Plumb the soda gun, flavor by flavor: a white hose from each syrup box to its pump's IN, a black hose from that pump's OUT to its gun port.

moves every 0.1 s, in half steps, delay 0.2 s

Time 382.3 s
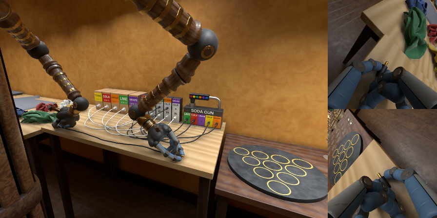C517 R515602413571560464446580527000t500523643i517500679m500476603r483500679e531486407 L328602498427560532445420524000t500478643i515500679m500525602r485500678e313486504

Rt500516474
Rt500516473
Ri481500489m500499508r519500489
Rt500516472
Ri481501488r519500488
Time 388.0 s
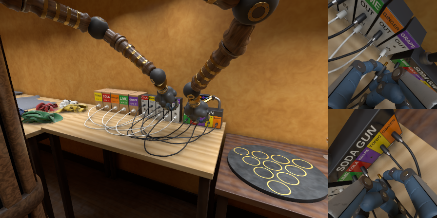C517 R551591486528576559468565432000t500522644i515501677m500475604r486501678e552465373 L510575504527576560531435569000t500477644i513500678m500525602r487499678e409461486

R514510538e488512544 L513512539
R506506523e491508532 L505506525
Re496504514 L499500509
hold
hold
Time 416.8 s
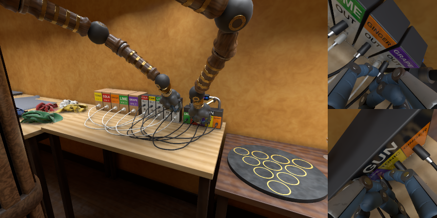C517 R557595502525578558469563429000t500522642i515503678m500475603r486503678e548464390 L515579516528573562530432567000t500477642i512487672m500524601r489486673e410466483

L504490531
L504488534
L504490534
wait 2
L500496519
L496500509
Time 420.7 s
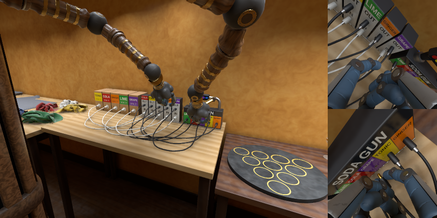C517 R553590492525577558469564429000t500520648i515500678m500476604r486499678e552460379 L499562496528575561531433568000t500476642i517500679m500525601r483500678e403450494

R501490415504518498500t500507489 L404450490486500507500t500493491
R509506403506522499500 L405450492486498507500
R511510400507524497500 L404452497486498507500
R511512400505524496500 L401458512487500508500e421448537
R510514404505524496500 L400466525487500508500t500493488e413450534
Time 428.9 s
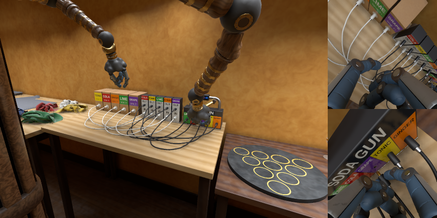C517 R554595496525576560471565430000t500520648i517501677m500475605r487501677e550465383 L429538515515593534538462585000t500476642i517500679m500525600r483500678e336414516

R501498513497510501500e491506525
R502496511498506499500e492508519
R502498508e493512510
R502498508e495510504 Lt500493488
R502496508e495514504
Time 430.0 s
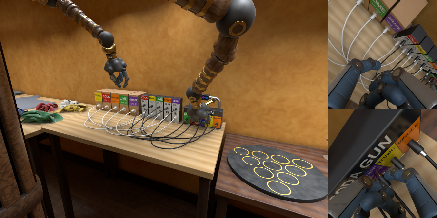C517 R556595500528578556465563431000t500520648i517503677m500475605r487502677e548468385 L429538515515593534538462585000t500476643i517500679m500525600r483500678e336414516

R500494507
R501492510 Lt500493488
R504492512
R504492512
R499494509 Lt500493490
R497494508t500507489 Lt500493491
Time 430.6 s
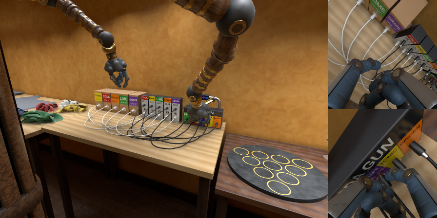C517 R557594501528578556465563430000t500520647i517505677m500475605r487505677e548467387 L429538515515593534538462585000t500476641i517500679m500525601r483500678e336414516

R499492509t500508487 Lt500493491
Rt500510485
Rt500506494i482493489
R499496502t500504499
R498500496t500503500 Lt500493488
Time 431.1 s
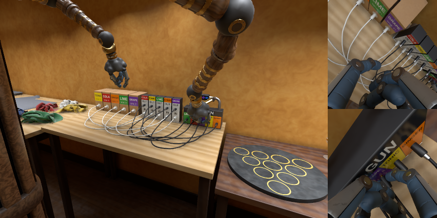C517 R556594502528578556465563430000t500521645i517506676m500475604r487506677e548466387 L429538515515593534538462585000t500477643i517500679m500525601r483500678e336414516

R496500495t500504498
Rt500507489i482495489
Rr519499488 Lt500493490
Rt500508488 Lt500493491
Rt500506492 Lt500493491
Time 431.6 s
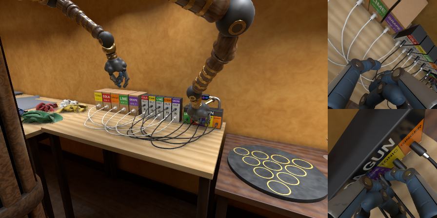C517 R556595501528578556465563430000t500521646i517504676m500476605r487504677e548467386 L429538515515593534538463585000t500476641i517500679m500525600r483500678e336414516

Rt500504497i507500500r492500500 Lt500493491
Rt500503499i509500500r491500501
Rt500503499i509500500r491500500
Rt500503499i509500500r491500500 Lt500493488
Rt500503499r491501500
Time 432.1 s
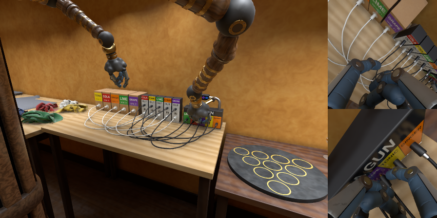C517 R556594501528578556465563431000t500520649i523503676m500475605r483503676e548467386 L429538515515593534538462585000t500477643i517500679m500524601r483500678e336413516

Ri503501501m500499508r489502501
Rt500505494i498502503r490504504 Lt500493490
Rt500506491i491502500r494505505 Lt500493491
Ri491503500r502505502 Lt500493491
Rt500505494i490502499r508506500
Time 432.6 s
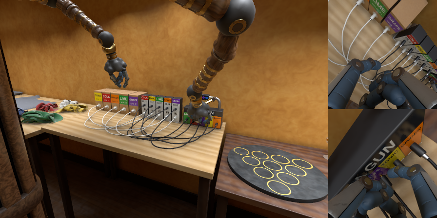C517 R557593501529577556465563431000t500520649i524504677m500476606r476503676e548467386 L429538515515593534538462585000t500476642i517500679m500525600r483500678e336414516

Rt500504496i499499500r509506500 Lt500493490
Rt500504497i503497499r509506499
Ri509496500r505503499 Lt500493488
R495502497t500504497i509496500r498499499
R492504487501498498500i505499500r491495501
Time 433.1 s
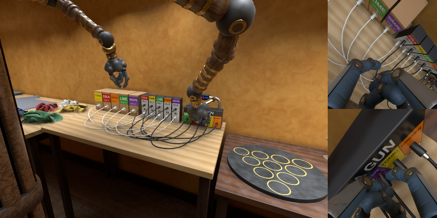C517 R556594501528578556465563431000t500520650i521503676m500475605r487507676e548467386 L429538515515593534538462585000t500476642i517500679m500524601r483500678e336414516

R488506478505496496500t500507489i501502500r491492500 Lt500493490
R488508475508496496500i497506501r491493500 Lt500493491
R488510475507496497500t500506492i494509501r489498501 Lt500493491
R488508475507496497500t500504495i495505500r488504503 Lt500493491
R489506476508496496500t500504496i497501500r490511505
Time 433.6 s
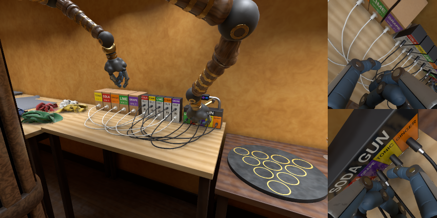C517 R554595497528575560469567432000t500521647i522505677m500476605r479497674e549472378 L429538514515593534538462585000t500476643i517500679m500525600r483500678e336414516

Rt500504496i500497500r498515503
R494502494t500504497i502496500r507515500 Lt500493488
R493502496i501496501r506507501
Rt500503498i500496502r505501501
Rr502498501 Lt500493490
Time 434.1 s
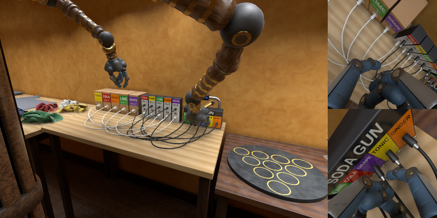C517 R553596495528572563470569434000t500520649i521504677m500475605r478503678e548476372 L429538515515593534538462585000t500476642i517500679m500525601r483500678e336414516

Rt500503498i499498501r502499500 Lt500493491
R501502496t500504498 Lt500493491
R504502493i499499500r502501499
R507502490t500505493
hold
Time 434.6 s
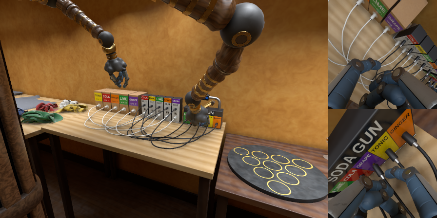C517 R553596494528572563471569434000t500519652i520501679m500476606r478499679e548476371 L429538515515593534538462585000t500476643i517500679m500525600r483500678e336414516

Rt500505493r501501500 Lt500493488
hold
hold
Rt500504496i490500498r510500498 Lt500493490
Ri481500489r519500489 Lt500493491
Rt500504497i481500489r519500489 Lt500493491
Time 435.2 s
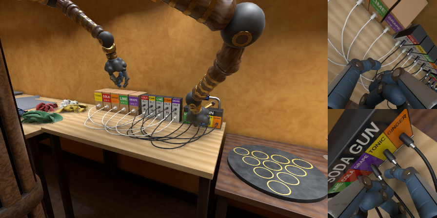C517 R554596493528572563471569434000t500520649i518500678m500475606r481500679e548476371 L429538515515593534538462585000t500476641i517500679m500525600r483500678e336414516

Ri482500488r519500488 Lt500493491
Rt500503498i482501487r518501487
hold
Rt500505494 Lt500493488
Rr518502488
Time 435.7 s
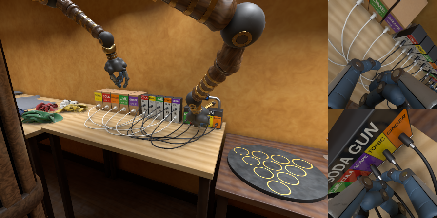C517 R554597493528572563471569434000t500519650i511499675m500476606r488499675e548476371 L429538515515593534538462585000t500477643i517500679m500524601r483500678e336414516

Ri482501488
Rr518501488 Lt500493490
Lt500493491
Lt500493491
Lm500500510
R499494502 Lt500493490
R500490507
R503488514 Lt500493488
R507488522
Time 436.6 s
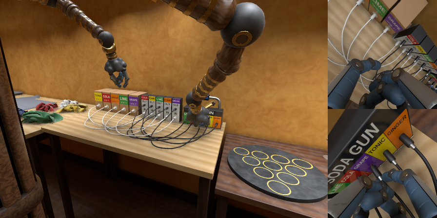C517 R554596494528572563471569434000t500520648i511502675m500475605r488501675e548476372 L429538515515593534538462585000t500477643i517500679m500524601r483500678e336414516

R511488527 Lt500493489
R513488528
R512490525 Lt500493491
R512490522 Lt500493491
R510492521t500504496
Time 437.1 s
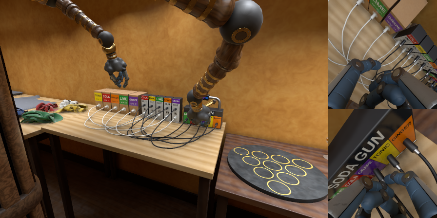C517 R556594496528573563470569434000t500520648i511509674m500476606r488509674e548473375 L429538514515593534538462585000t500476642i517500679m500525600r483500678e336414516

R510492518
R510492518t500503497
R510490518t500503498 Lt500493488
R507490519
R507490519 Lt500493489
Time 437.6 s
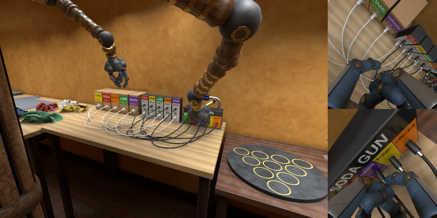C517 R556594498528573562470568433000t500520649i511511674m500475605r488511674e549473377 L429538514515593534538462585000t500476642i517500679m500524601r483500678e336414516

R510490518
R509490515 Lt500493491
R504494505 Lt500493491
R499500494
R493506486
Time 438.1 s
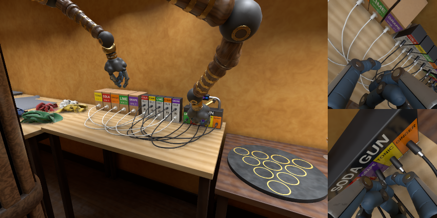C517 R555594497528573562470568433000t500520650i511511674m500476606r488511674e549473377 L429538515515593534538462585000t500476643i517500679m500525600r483500678e336414516

R489508481
R490504486 Lt500493488
Ri482499488r518499488
Rr519501488 Lt500493489
Rt500504496
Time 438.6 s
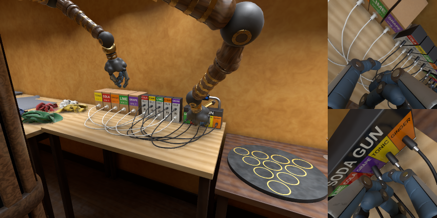C517 R554596495528572563471569434000t500519651i511501675m500475606r488501675e548475373 L429538515515593534538463585000t500476641i517500679m500524600r483500678e336414516

Rt500508491i504500499r497500499 Lt500493491
R494496494t500510486i509500500r491500500 Lt500493491
hold
Rt500509487i510500501r491500500
Rt500508488i504499503r497499502
Ri498499502r502499502 Lt500493488
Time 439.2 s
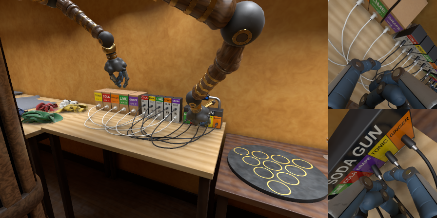C517 R554595494529572563471569434000t500521647i518501674m500476606r481501675e548475372 L429538515515593534538462585000t500476643i517500679m500524600r483500678e336414516

Rt500508490i494499501m500499507r507499501
Ri495499501r505500501 Lt500493489
Rt500508492i499500502r501500502
Ri500500502r499500502 Lt500493491
Lt500493491
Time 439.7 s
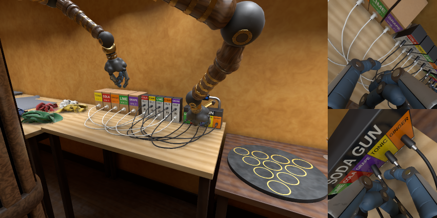C517 R554596494528572563471569434000t500522646i517500677m500475605r484500677e548475372 L429538515515593534538462585000t500476642i517500679m500525600r483500678e336414516

Rt500508489
Rt500507488m500498506
R497494498 L496498502
R492472487t500507490 L488498514497500501500t500493488
R488446475 L480496527
R480424461t500507492m500499507 L473496535497500501500t500493489
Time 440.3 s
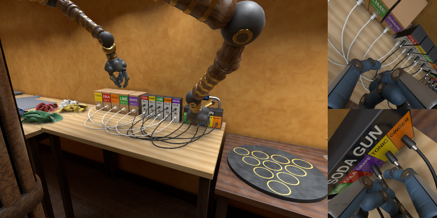C517 R554593493529572563471569434000t500522645i517500679m500476605r482500679e549473371 L429538516515593534538463585000t500476642i517500679m500524601r483500678e335413516

R477412451 L473496535496500502500
R479410441e521432447 L474496536496500502500t500493491
R481412435499502502500t500508489e517432442 L477496535496500502500t500493491
R489420426498508503500 L477496535496500502500
R497428417496516502500 L475496534496500499500
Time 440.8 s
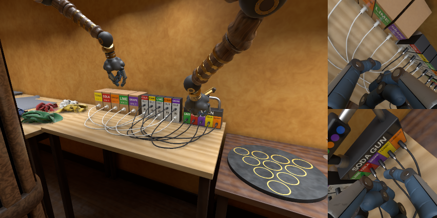C517 R549571479529572563470569434000t500522646i517500679m500476605r482500679e555456356 L422538526513594530538467586000t500476643i517500679m500525600r483500678e328411515

R504436410495522504500t500507490 L474496536497500501500
R509440406495524504500t500507491 L474496536496500502500t500493488
R519446405495524504500 L475496534496500502500e489494498
R526450405495524504500t500507492 L477496535497500501500t500493489e489496498
R534454405495524504500 L479498536497500501500e488502500
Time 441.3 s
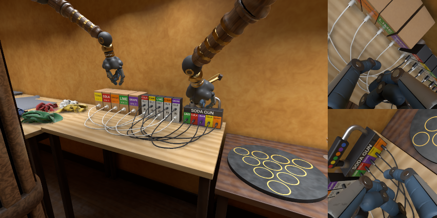C517 R551554455538575554456566439000t500522646i517500679m500476604r482500679e555439338 L416537536512596526539471587000t500476641i517500679m500524600r483500678e323409514

R540456406495524504500 L479498536496500502500t500493491
R549462408495524504500t500508489 L481498536496500502500t500493491
R555466409496524502500t500508488 L486500536494500501500
R555468412496524502500t500507489 L490500534494500501500m500500510
R555470412497524505500t500507490 L491500532496500502500
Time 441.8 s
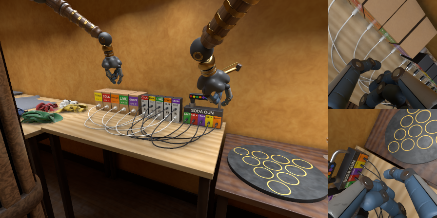C517 R564543429546579542441562448000t500522645i517500679m500476605r482500679e550424319 L412537546510597522540475588000t500476643i517500679m500525600r483500678e319410514

R556470410497522505500t500507491 L491500532496500502500t500493488
R555470416496522502500 L492502531e509512504
R531480449497514501500t500507492 L495500518499500502500t500493489
R508492484
R498498499 L497500501t500493491
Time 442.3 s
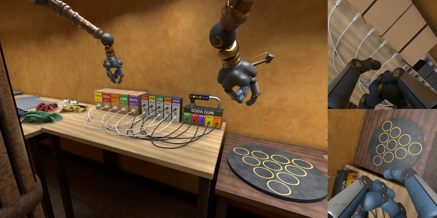C517 R578537408550581531430558459000t500521646i517500679m500476604r482500679e543410308 L411537553508598519540479589000t500476641i517500679m500525600r483500678e320412515

Rt500508489 Lt500493491
hold
hold
Rt500507490
R497496498 L498498496t500493488
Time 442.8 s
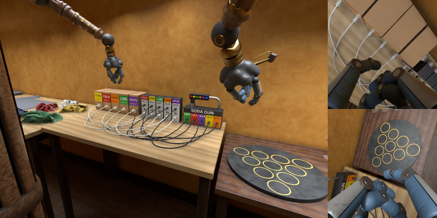C517 R578537408550581530430558459000t500522646i517500679m500476605r482500679e543410308 L411537554508598519540479589000t500476643i517500679m500524601r483500678e320412515

Rt500507491 L498498496
Lt500493489
Rt500507491
Lt500493491
Rt500508489 Lt500529528i569500509m500463571r431500509
Lt500549535i622500485m500448577r379500485
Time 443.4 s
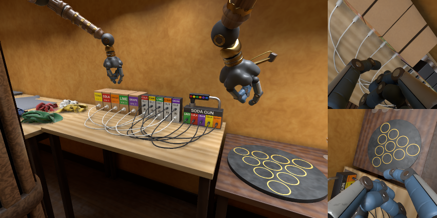C517 R578537408550581530430558459000t500522646i517500679m500476605r482500679e543410308 L411537553508598519540479589000t500476642i517500679m500525600r483500678e320412514

Lt500551531m500447569r389500481
Rt500507490 Lt500536510i571500469m500449536r429500470
Rt500507491 Lt500523503i527500481m500464511r474500483
Lt500521502m500469506r487500490
Rt500507491 Lt500518500i509500492m500473504
